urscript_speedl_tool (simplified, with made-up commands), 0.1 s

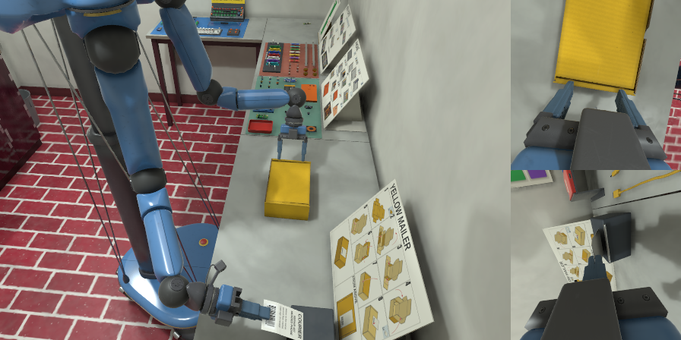R 19 849 428, 95 30 -10, -30 95 4, 0. L 134 891 1080, -6 90 -42, -99 0 13, 80. Base. Camera 1773, 0 66 75, 100 0 0

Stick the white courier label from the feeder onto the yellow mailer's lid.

right: speedl(in_tool([-0.083, -0.126, -0.038, -0.73, -0.01, 0.03]), a=5)
right: rq_move(255)
left: speedl(in_tool([0.000, 0.000, 0.000, 0.00, 0.00, 0.00]), a=5)
left: rq_move(38)
set_base([0.000, 0.000, 0.00])
